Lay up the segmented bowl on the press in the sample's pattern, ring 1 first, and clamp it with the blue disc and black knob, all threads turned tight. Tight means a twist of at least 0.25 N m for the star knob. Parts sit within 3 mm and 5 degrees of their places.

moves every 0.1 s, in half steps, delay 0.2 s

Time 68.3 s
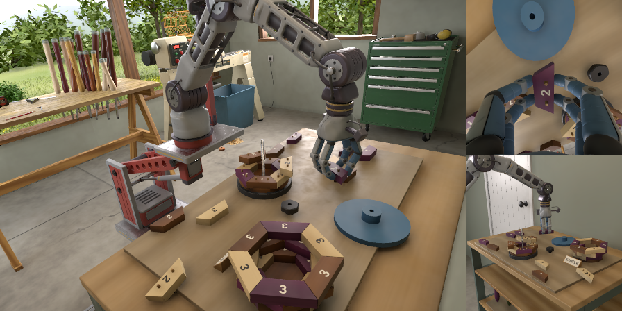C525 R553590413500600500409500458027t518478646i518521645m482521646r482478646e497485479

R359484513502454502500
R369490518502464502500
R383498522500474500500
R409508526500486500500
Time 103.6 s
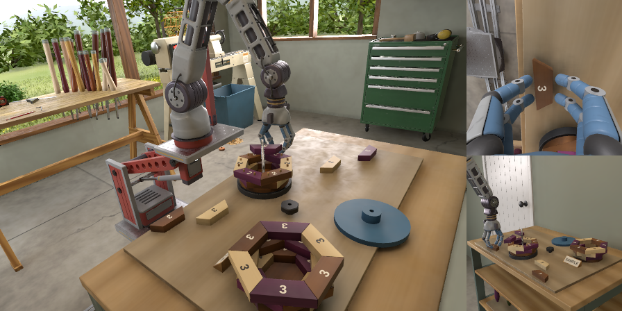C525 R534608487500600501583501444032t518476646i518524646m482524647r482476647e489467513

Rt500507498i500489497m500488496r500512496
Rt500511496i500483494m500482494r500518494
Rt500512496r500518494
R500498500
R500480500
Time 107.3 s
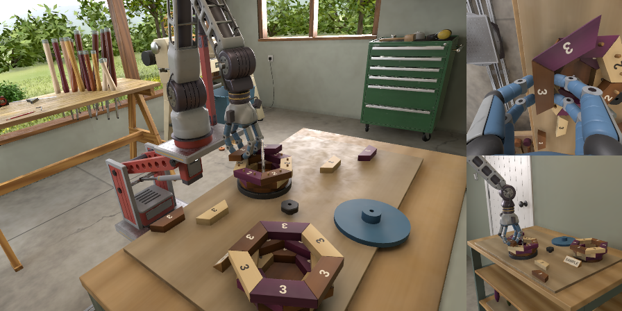C525 R504590448500600500576500435027t518478646i518521646m482521646r482479646e469463506

R500502500
hold
Rt500508498i500488496m500487496r500513496
Rt500503499i500496499m500496499r500504499
R500500500t500499500i500501500m500501500r500499500
hold
Rt500499500
Rt500499500i500501500m500501500r500499500
R500498500t500497500i500503500m500503500r500497500
R500486502t500493500i500508500m500508500r500492500
R502472504t500493500r500492500
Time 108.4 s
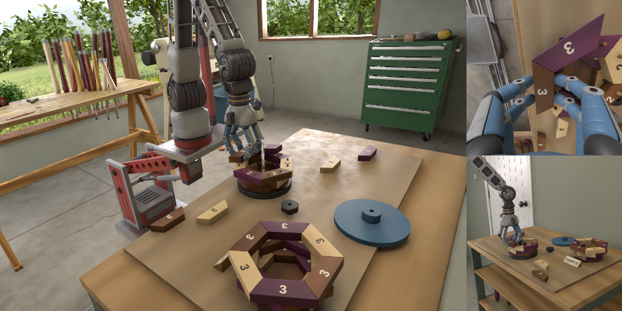C525 R504591448500600500576500435032t518476646i518524646m482524646r482476646e469463507

R515464519
R536462534
R572470543i500501500m500501500
R604484543
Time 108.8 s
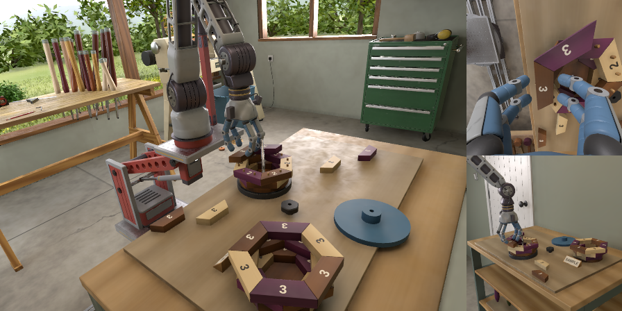C525 R506585451500600500576499435046t518469646i518531646m482531646r482469646e467461512

R628498536
R639506527
R643516515
R644524505
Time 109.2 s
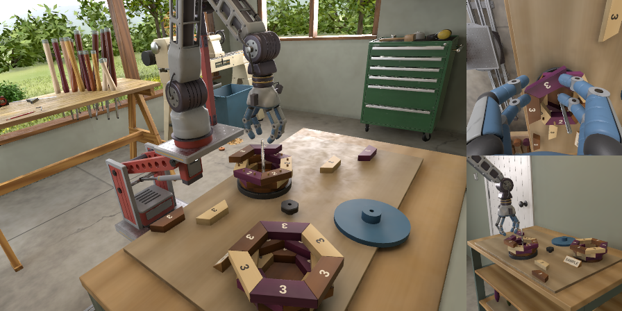C525 R528582459500600499576500435047t518469646i518531646m482532646r482468646e477463511

R641536491
R633546482
R611556475
R585562474
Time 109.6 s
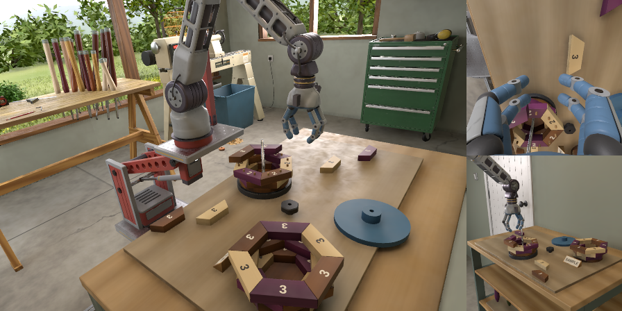C525 R557588459500600500576500435047t518469646i518531646m482532646r482468646e497473503

R549558478
R521544487
R504522494
hold
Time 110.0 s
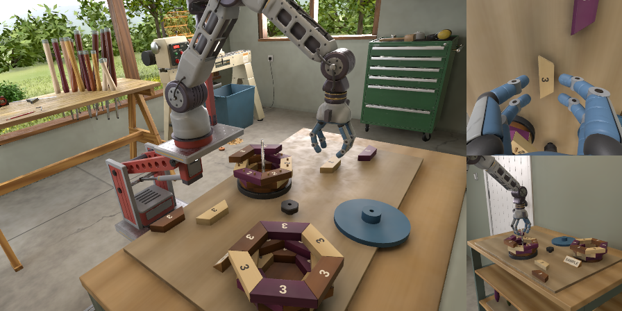C525 R573599455500600500576500435047t518469646i518531646m482532646r482468646e509482497

hold
hold
hold
R498518500t500502500i500497500m500497500r500503500
R498534502500500502500t500506500i500494500m500493500r500507500
